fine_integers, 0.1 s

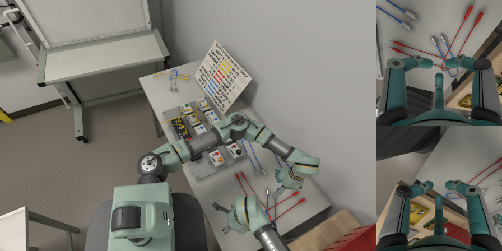R 338 29 181, 0 0 -100, 87 49 0, 28, tips 0 -23 147, 19 11 146, -19 11 146. L 590 164 143, 0 0 -100, 95 -31 0, 28, tips 0 22 133, 19 -11 132, -19 -11 132. Base. Camera 144 -91 1044, 6 57 -82, 100 -10 0
33801,2863,18149,-15891,-27099,-81,2850,0,-2250,14665,1926,1092,14634,-1923,1089,14627,59000,16350,14287,-25374,-18497,-51,2841,0,2235,13257,1909,-1103,13214,-1929,-1104,13221,0,0,0

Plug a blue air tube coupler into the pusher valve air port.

33735,3071,18168,-15893,-27112,-60,2863,0,-2332,14648,1922,1078,14638,-1923,1080,14619,58963,16581,14294,-25382,-18519,-43,2879,0,2292,13270,1949,-1059,13211,-1920,-1098,13228,0,0,0
